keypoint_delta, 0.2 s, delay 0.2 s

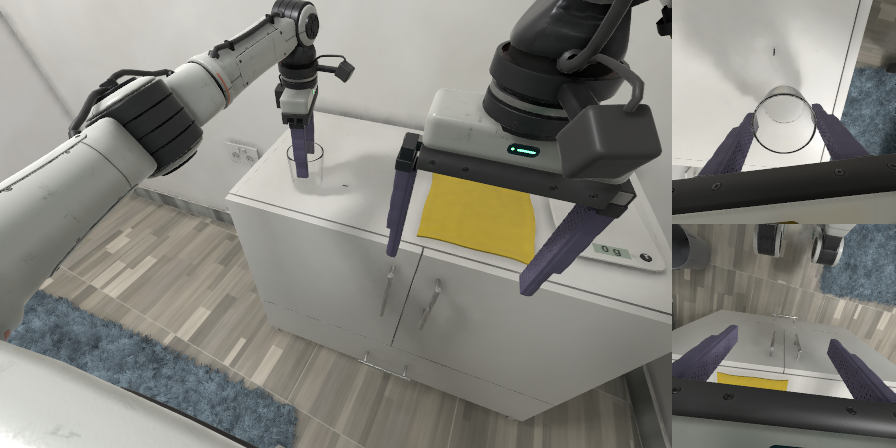R 131 265 194, 0 100 0, -94 0 35, 128. L -66 396 563, 0 100 0, -10 0 -100, 79. Camera 1207, 0 73 68, 100 0 0

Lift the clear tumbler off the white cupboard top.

L501472500501501510499500490
